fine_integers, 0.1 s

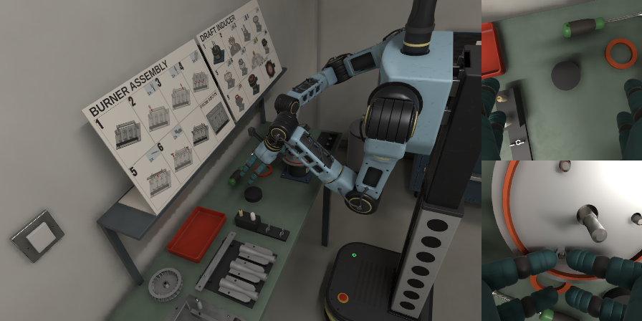R 436 -17 84, 7 4 -100, -53 85 -1, 6, tips 19 -11 109, 19 11 109, -19 11 108, -19 -11 108. L 447 186 185, 48 -12 -87, -25 -97 0, 112, tips 19 66 131, 19 -66 131, -19 -66 131, -19 66 132. Base. Camera 49 920 876, 42 -66 -62, -89 -44 -13
43568,-1699,8447,-8469,29453,258,614,1858,-1099,10886,1857,1135,10882,-1857,1053,10823,-1857,-1089,10845,44712,18578,18460,29505,-3678,7883,11170,1851,6641,13139,1857,-6602,13120,-1857,-6584,13110,-1857,6590,13155,0,0,0

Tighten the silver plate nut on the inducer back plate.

43026,-1068,8492,-15143,26720,534,623,1858,-1105,10881,1857,1150,10880,-1857,1131,10904,-1857,-1152,10893,44724,18572,18469,29512,-3683,7887,11170,1852,6600,13116,1857,-6643,13096,-1857,-6579,13115,-1857,6559,13143,-2,0,0
